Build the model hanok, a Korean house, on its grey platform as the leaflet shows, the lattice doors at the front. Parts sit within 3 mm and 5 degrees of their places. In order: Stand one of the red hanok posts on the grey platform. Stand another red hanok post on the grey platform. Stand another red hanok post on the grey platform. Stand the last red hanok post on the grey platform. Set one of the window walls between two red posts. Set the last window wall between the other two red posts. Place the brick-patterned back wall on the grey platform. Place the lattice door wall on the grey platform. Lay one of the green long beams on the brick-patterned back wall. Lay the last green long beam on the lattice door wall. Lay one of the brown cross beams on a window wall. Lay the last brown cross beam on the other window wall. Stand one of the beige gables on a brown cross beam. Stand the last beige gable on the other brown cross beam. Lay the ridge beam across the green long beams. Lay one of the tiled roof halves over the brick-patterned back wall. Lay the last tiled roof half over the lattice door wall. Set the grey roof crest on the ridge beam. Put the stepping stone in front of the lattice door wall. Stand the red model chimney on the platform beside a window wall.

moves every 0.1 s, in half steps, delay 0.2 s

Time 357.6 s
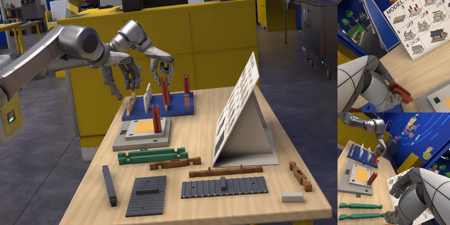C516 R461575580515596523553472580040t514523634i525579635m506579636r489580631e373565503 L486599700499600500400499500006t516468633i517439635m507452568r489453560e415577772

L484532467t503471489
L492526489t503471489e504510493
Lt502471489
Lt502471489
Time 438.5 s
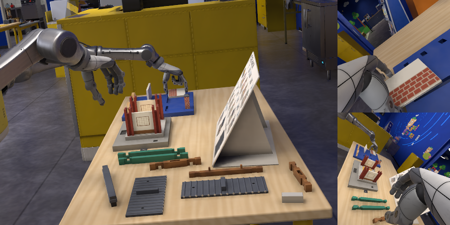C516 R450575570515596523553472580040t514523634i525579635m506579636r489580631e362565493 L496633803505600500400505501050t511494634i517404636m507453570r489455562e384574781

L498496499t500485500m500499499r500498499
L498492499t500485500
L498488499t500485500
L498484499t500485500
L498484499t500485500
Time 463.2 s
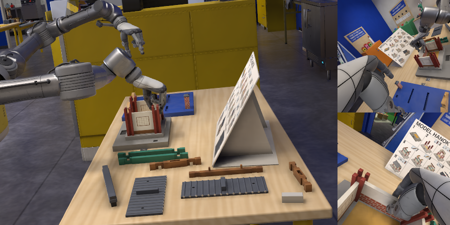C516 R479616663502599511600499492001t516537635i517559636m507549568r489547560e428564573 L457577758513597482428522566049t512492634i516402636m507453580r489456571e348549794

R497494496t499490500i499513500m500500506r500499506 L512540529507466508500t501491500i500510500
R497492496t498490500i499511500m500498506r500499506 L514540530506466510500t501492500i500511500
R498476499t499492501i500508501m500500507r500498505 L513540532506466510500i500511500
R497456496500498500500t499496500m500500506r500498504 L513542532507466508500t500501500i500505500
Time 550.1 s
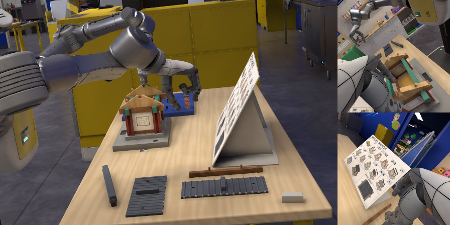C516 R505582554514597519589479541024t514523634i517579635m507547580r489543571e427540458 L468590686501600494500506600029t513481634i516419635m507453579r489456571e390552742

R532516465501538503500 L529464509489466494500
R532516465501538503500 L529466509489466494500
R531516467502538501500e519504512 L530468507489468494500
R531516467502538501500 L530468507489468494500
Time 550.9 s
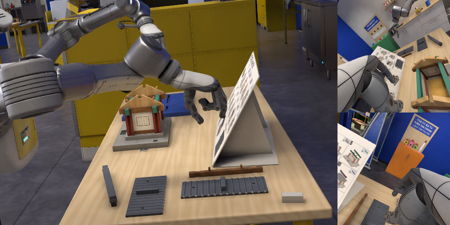C516 R520589539518597514598484486024t514523634i517579635m507547580r489543571e433544461 L482574689512598483456521588028t514480634i517419635m507453580r489457571e385548742

R531516467502536501500 L511516501495486497500
R532516465501538503500 L503520499
R532516465503538504500
R532516465504538502500e527504526 L496500498500500500500
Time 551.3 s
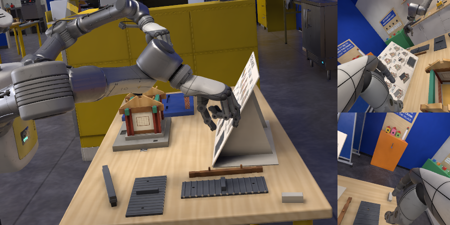C516 R527593531520597511590486459024t514523634i517579635m507547580r489543571e438546464 L487574690516596479443527577028t514480634i517419635m507453580r489457571e383547742

R532516465503538499500 L496498498
R531514467503538499500
R529516466504538500500
R531516467504536500500
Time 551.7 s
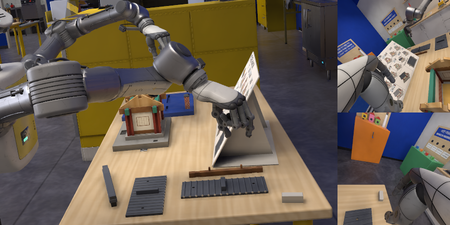C516 R534596523521597508575489435024t514523634i517579635m507547580r489543571e443547469 L487575690517596478442527577028t514480634i517419635m507453580r489457571e383547742

R532516465504538500500
R532514465504538497500
R532514465504538497500e526512532
R530516464505536498500e529512535
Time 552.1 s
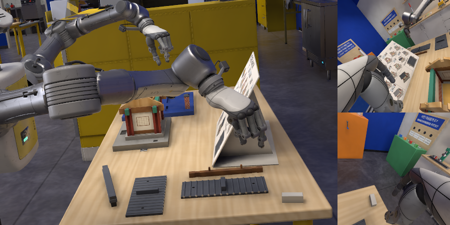C516 R541600516522597506554493416024t514523634i517579635m507547580r489543571e449550474 L487575690517596478442527577028t514480634i517419635m507453580r489457571e383547742

R532514465505536498500e530514538
R531516467504538497500
R531516467504538497500
R529520466503536499500
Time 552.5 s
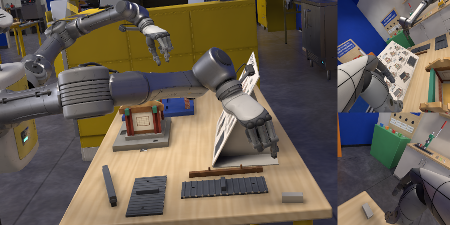C516 R549604508524597503530496405024t514523634i517579635m507547580r489543571e454552481 L487575690517596478442527577028t514480634i517419635m507453580r489457571e383547742

R529524466503534499500
R523530474504528497500
R513532484502518496500
R505526491501508498500
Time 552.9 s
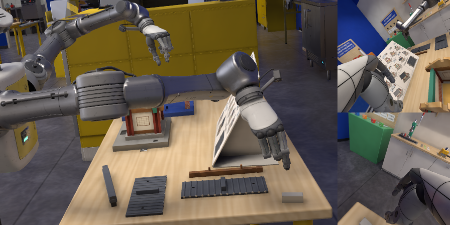C516 R556608501525597499503499400024t514523634i517579635m507547580r489543571e460557490 L487575690517596478442527577028t514480634i517419635m507453580r489457571e383547742

R500512496
hold
hold
B499503500
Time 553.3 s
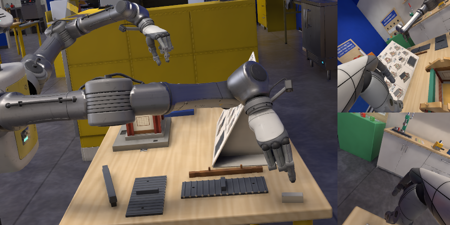C516 R558614499526597499494500400024t514523634i517579635m507547580r489543571e462561493 L487575690517596478442527577028t514480634i517419635m507453580r489457571e383547742

B495510500
B490521500
B486533500
B481542500
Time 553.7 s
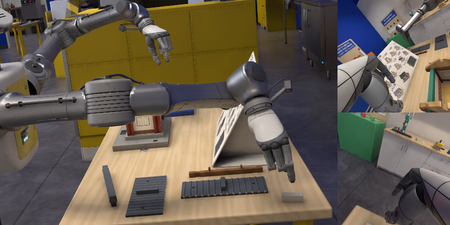C516 R557614500526597499494500400024t514523634i517579635m507547580r489543571e461561495 L487575691517596479442527577028t514480634i517419635m507453580r489457571e382547744

B477550500
B475556500
B474559500
B473559500
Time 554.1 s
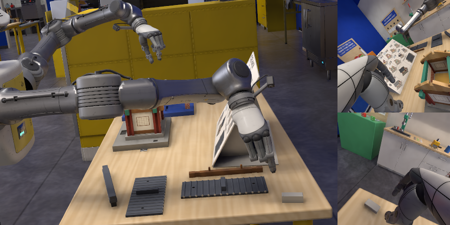C516 R549614517526597499494500400024t514523634i517579635m507547580r489543571e453561512 L478575708517596478442527577028t514480634i517419635m507453580r489457571e373547761

B474558501
B476554501
B478547500
B482539500
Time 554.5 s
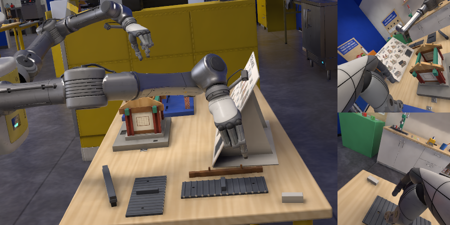C516 R537614543526597499494500400024t514523634i517579635m507547580r489543571e441561536 L466575734517596478442528577028t514480634i517419635m507453580r489457571e361547785

B487530500
B492519500
hold
hold
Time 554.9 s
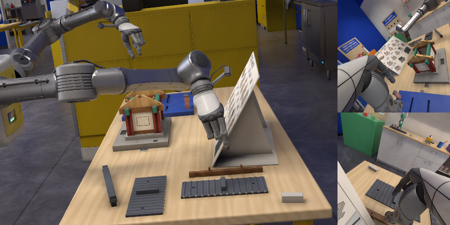C516 R528613560526597498494500400024t514523634i517579635m507547580r489543571e433561554 L457575751517596478442528577028t514480634i517419635m507453580r489457571e353547802

R498502495 B500500500
R496508500
R495518504
R496538500
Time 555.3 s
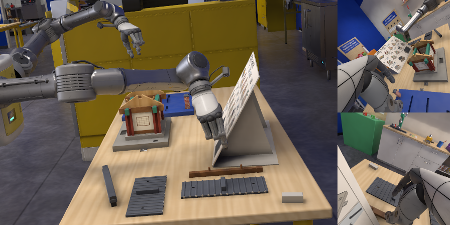C516 R528615561526597499494500400024t514523634i517579635m507547580r489543571e432561555 L457575752517596479442527577028t514480634i517419635m507453580r489457571e352547804

R497554496
R497546496
R497532496
R496512498
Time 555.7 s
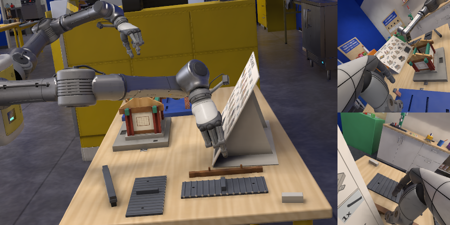C516 R527622561526597499494500400024t514523634i517579635m507547580r489543571e432566555 L457575753517596478442528577028t514480634i517419635m507453580r489457571e352547804

R496502498
hold
hold
hold
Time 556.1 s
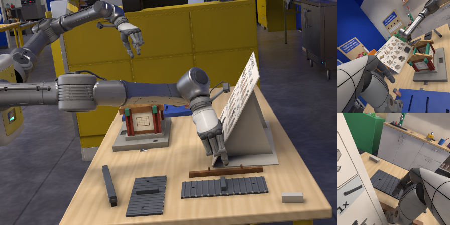C516 R527626561526597499494500400024t514523634i517579635m507547580r489543571e432568555 L457575753517596478442528577028t514480634i517419635m507453580r489457571e352547804

hold
R496508498t500503500i499498500
R495518497t501504500i500496500
R495532497t501504500i500496500
R496538498t501504500i500496500e505516507
R496534498i500496500
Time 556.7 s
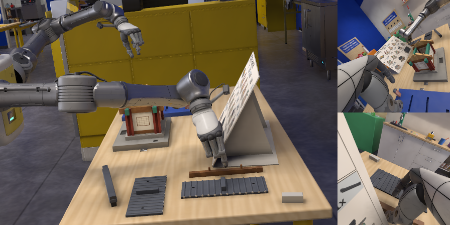C516 R527628561526597499494500400021t514525634i516578635m507547580r489543571e432569555 L457575753517596478442528577028t514480634i517419635m507453580r489457571e352547804

R496522498t501503500i500496500
R498510499t501503500i500496500
Rt501503500i500496500
Rt501503500i500496500
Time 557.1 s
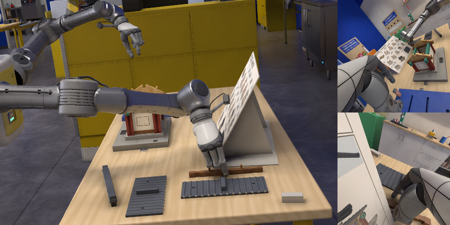C516 R527635561526597499495500400015t515529634i517573635m507547580r489543571e432572555 L457575753517596478442527577028t514480634i517419635m507453580r489457571e352547804

Rt501503500i500496500
Rt500503500i500495500
Rt500504500i500495500
Ri500495500
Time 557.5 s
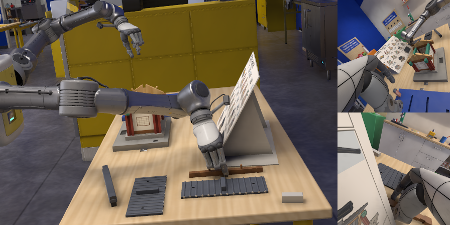C516 R527636561526597499495500400009t515532634i517568635m507547580r489543571e432572555 L457575753517596478442528577028t514480634i517419635m507453580r489457571e352547804

R497498496t501504500i501495500
R497486496t501504500i501495500
R498472499t500505499i501495498
R498462499t502516494i503483493m500500497r500500497
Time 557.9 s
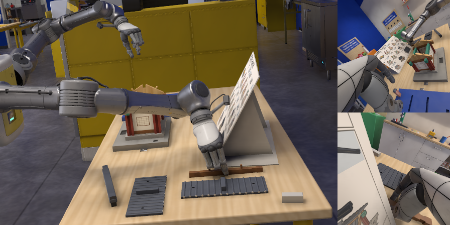C516 R527635561526597499494500400004t516535634i517563636m507547580r489543571e432572555 L457575753517596478442528577028t514480634i517419635m507453580r489457571e352547804

R498464499t503527489i505474487
R498476499t503530487i505472486m500500496r500500497
Rt503529488i505471486m500500497r500500497
Rt503529488m500500497r500500497
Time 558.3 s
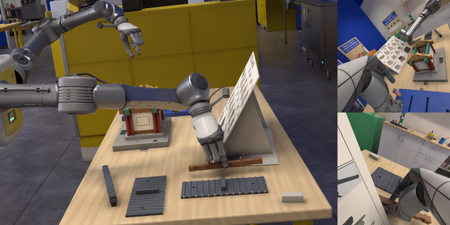C516 R527629561526597499494500400001t516537634i518561635m507547578r489543569e432569555 L457575753517596478442528577028t514480634i517419635m507453580r489457571e352547804

Rt503529488m500500497r500500497
Rt503529488m500500497r500500497
Rt503529487m500500497r500501497
Rt503529487m500500497r500501497
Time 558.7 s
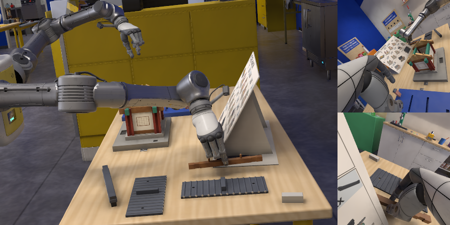C516 R527628561526597499494500400001t516537634i518560635m507547574r489543566e432569555 L457575753517596478442527577028t514480634i517419635m507453580r489457571e352547804

R497500501t503529488m500500497
Rt503529488m500500497r500501498
Rt503529488m500501498
Rt503529488m500501498r500501499
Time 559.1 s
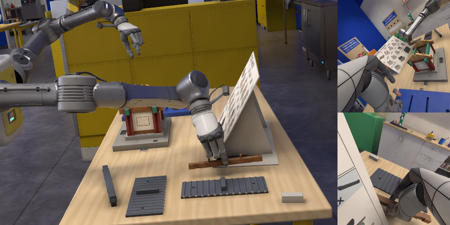C516 R527628561526597499494500400001t516537634i518561635m507547571r489544562e432569555 L457575753517596478442528577028t514480634i517419635m507453580r489457571e352547804

Rt504529488m500501499r499502499
R496490498t504529488
R496474498t504529488
R496448500500498500500t504529488
R495420504t504529488
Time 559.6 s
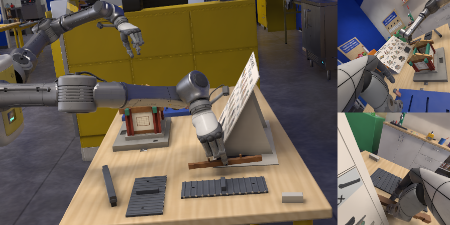C516 R527628561526597499494500400001t516537634i518561635m507548568r489547560e432569555 L457575753517596478442527577028t514480634i517419635m507453580r489457571e352547804

R495400506500498500500t504529488e495448504
R493392505502498501500t504529488e496446507
R494390503502496501500t504529488e499448511
R495392504t504529488e500450518
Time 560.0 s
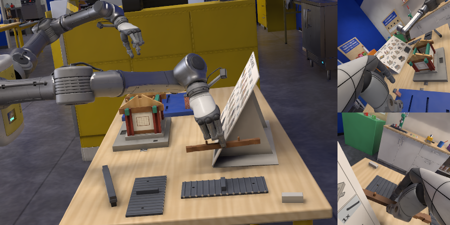C516 R526613562526597499496500400001t516537634i518561635m507548568r488547560e431561554 L457575753517596478442527577028t514480634i517419635m507453580r489457571e352547804

R495390504499498502500t504529488e500450525
R495392506499498502500t504529488e499450529
R488396514500494500500t504529488
R479404527500488500500t504529488
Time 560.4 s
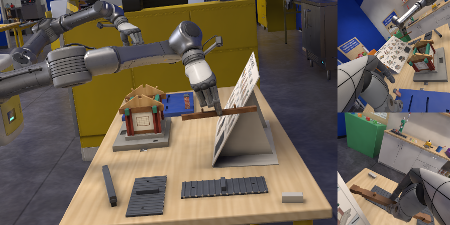C516 R525589563525597500498500400001t516537634i518561635m507548568r488547560e430549556 L457575753517596478442527577028t514480634i517419635m507453580r489457571e352547804

R469432547497480501500t504529488
R458472568496470503500t504529488
R449502584498464504500t504529488
R446514587500462504500t504529488e487494477
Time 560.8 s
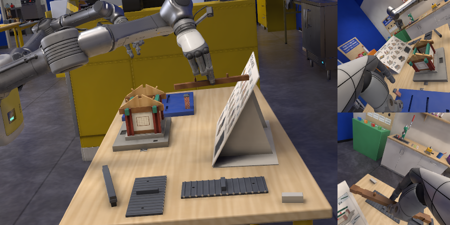C516 R522570570525597501507500400001t516537634i518561635m507548568r488547560e427539557 L456575753517596478442528577028t514480634i517419635m507453580r489457571e352547804

R447518588500462504500t504529488e490494485
R446518589500462504500t504529488
R446518589500462504500t504529488
R446516589500462504500t505529488
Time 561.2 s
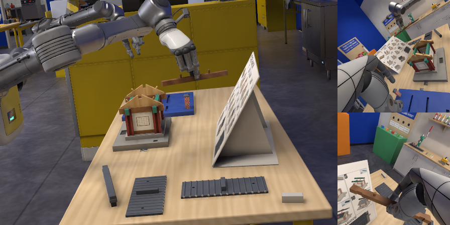C516 R511572589522597506533498406001t516537634i518561635m507548568r488547560e424537552 L457575753517596478442528577028t514480634i517419635m507453580r489457571e352547804

R447516588500462504500t505529488
R446518589503460504500e503500506
R446518589504460502500
R445516588502462501500
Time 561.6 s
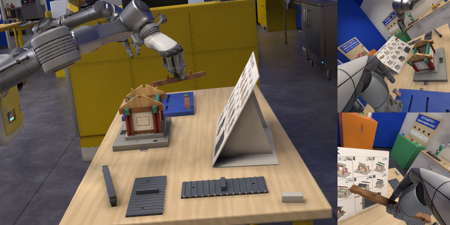C516 R500575608518598510558497419001t516537634i518561635m507548568r488547560e424538551 L457575753517596478442528577028t514480634i517419635m507453580r489457571e352547804

R446516589503462499500
R446518589504462500500
R446516589504462500500e514508521
R446516589504462500500e514504525
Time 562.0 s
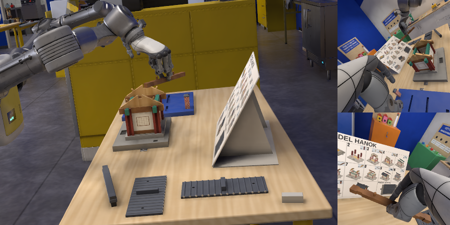C516 R489578628515598515579497438001t516537634i518561635m507548568r488547560e426538554 L457575753517596478442528577028t514480634i517419635m507453580r489457571e352547804

R446516589503462499500
R445516588503460499500
R448520586505462498500
R450524582505464498500
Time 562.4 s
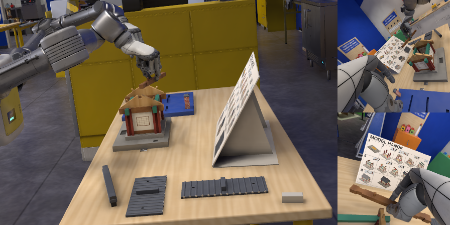C516 R478582647511597520593497462001t516537634i518561635m507548568r488547560e429539559 L456575753517596478442527577028t514480634i517419635m507453580r489457571e352547804

R460530563504472500500
R478534534502486501500
R492528511502494501500e507516508
R496514503
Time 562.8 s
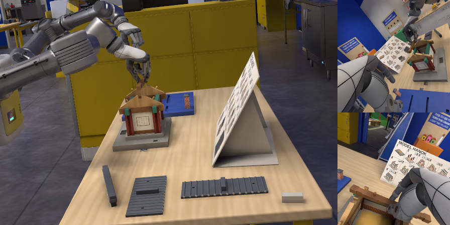C516 R468587664506597523599497486001t516537634i518561635m507548568r488547560e433543566 L457575753517596478442527577028t514480634i517419635m507453580r489457571e352547804

hold
hold
hold
R498500495502500501500
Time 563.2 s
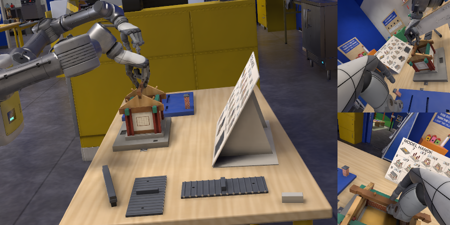C516 R467591666505597524599497489001t516537634i518561635m507548568r488547560e433545567 L457575753517596478442527577028t514480634i517419635m507453580r489457571e352547804

R498500495502502501500
R498498495
hold
hold
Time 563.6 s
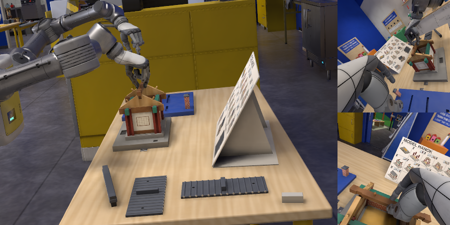C516 R467591666505597525599498488001t516537634i518561635m507548568r488547560e433546566 L457575753517596478442527577028t514480634i517419635m507453580r489457571e352547804

hold
R498504499
R498510499499498502500
R498514499
R497514496
R497512496
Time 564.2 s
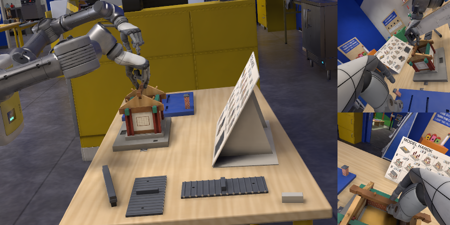C516 R467592666504597525599498488001t516537634i518561635m507548568r488547560e433546566 L457575753517596478442528577028t514480634i517419635m507453580r489457571e352547804

R496508498
R498504499
hold
hold
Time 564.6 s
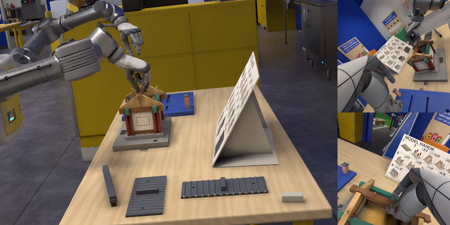C516 R467595666504597524599499489001t516537634i518561635m507548568r488547560e434548566 L457575753517596478442528577028t514480634i517419635m507453580r489457571e352547804

R498502499t505522492i504478490
Rt502508498i501492497
Rt500499500i501500500
Ri501501500
R499500497
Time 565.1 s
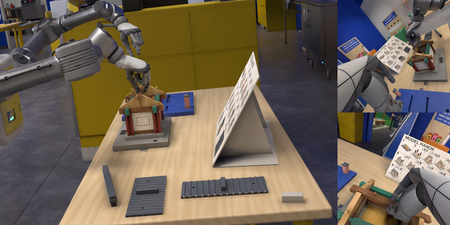C516 R467595666504597524599499489002t516537634i517561635m507548568r488547560e434548566 L457575753517596478442528577028t514480634i517419635m507453580r489457571e352547804

Rt500500499i500501500
R497496496t500498500i500503500
R496494498t499494500i499508500m500499503r500499503
R498492499t499491500i499511499m500497505r501497507
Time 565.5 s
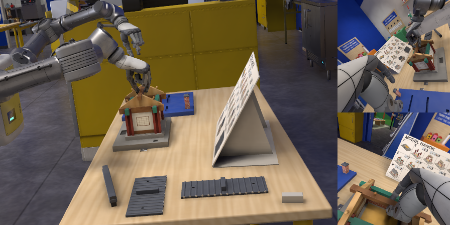C516 R467595666504597524599499489005t516535634i518563636m507548568r488547560e434548566 L457575753517596478442528577028t514480634i517419635m507453580r489457571e352547804

R498490499t498490500i498511500m500499508r501497507
R498476499t499494500i499507500m500500505r500498507
R497460492501498498500m499501506
R502450465499488497500m499500505r500500503
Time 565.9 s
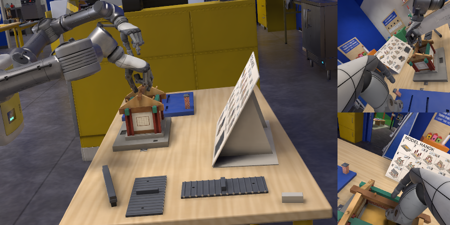C516 R467594666504597524599499489017t515526634i517574635m507546573r489544566e434548566 L457575753517596478442528577028t514480634i517419635m507453580r489457571e352547804

R507452436496478495500m500500502e466478428
R511468411494470495500t500501500m500500502r500500501
R511488402495466493500r500500501
R513506398495464493500
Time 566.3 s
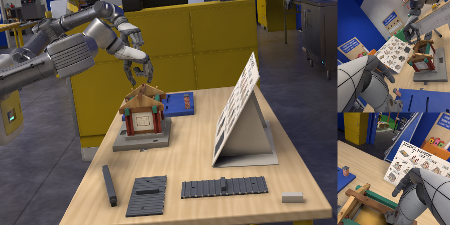C516 R468585659504597523600497497022t514523634i517577635m507547579r489544570e429543558 L457575753517596478442528577028t514480634i517419635m507453580r489457571e352547804

R512516400492462494500
R510524399492462494500e432520410
R505530399494462495500e426516416
R502534397495464497500e427514428
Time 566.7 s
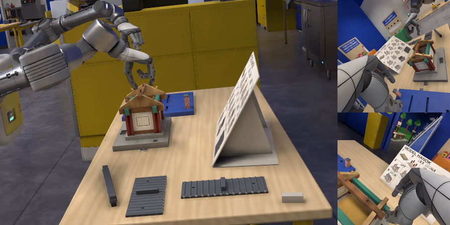C516 R471586638503598519597492524021t514524634i517577635m507546580r489544571e417547536 L457575752517596478442528577028t514480634i517419635m507453580r489457571e352547804

R502534397495464497500e429510438
R501534399494464495500e432504449
R501534399494462495500
R499534398493462496500
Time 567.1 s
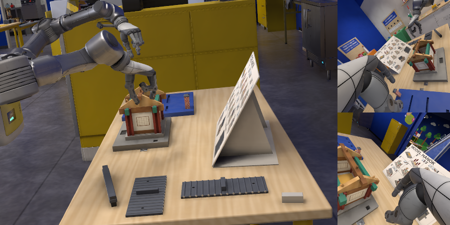C516 R472593617502599515586491550021t514524634i517577635m507546580r489544571e401549520 L456575753517596478442528577028t514480634i517419635m507453580r489457571e352547804

R499534398494462499500
R501534399494462499500
R503534400494462499500
R501534399493462501500
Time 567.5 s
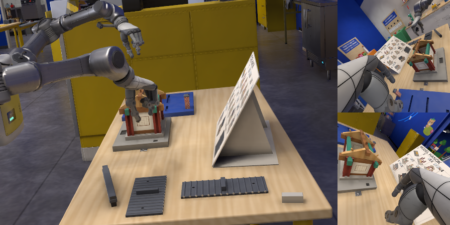C516 R472601595501599512569491572021t514524634i517577635m507546580r489544571e388550512 L456575752517596478442528577028t514480634i517419635m507453580r489457571e352547804

R498534400491462500500
R498534400492462498500
R501534399494462499500e512518502
R501534399493460501500
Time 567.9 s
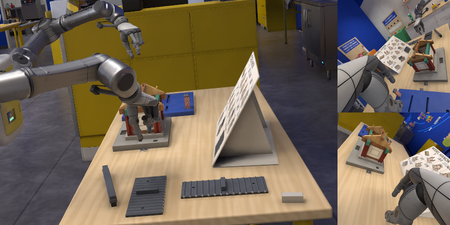C516 R472608573500600508546493588021t514524634i517577635m507546580r489544571e384553509 L457575752517596478442528577028t514480634i517419635m507453580r489457571e352547804

R502536402491462500500
R499540407491464500500
R498544418493468501500
R498542447495478502500
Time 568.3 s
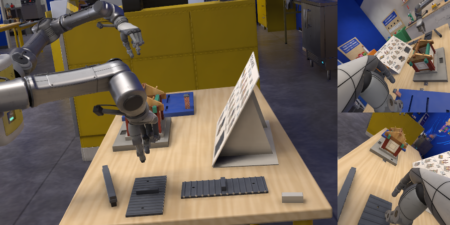C516 R473616551500600504520496598021t514524634i517577635m507546580r489544571e386557509 L457575752517596478442527577028t514480634i517419635m507453580r489457571e352547804

R499536477495490502500
R498522495
hold
hold
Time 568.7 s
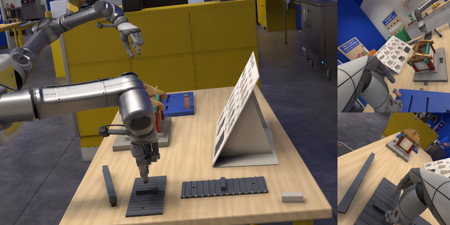C516 R473625539500600501504499600021t514524634i517577635m507546580r489544571e390563511 L457575752517596478442527577028t514480634i517419635m507453580r489457571e352547804

hold
hold
hold
R499498502
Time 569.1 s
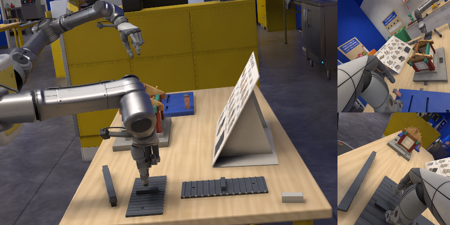C516 R472626539500600500504500600021t514524634i517577635m507546580r489544571e390563511 L457575752517596478442527577028t514480634i517419635m507453580r489457571e352547804

hold
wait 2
R498514499t501502500i500497500
R498532499t501504500i500495500e507510504
R498540499e512514504
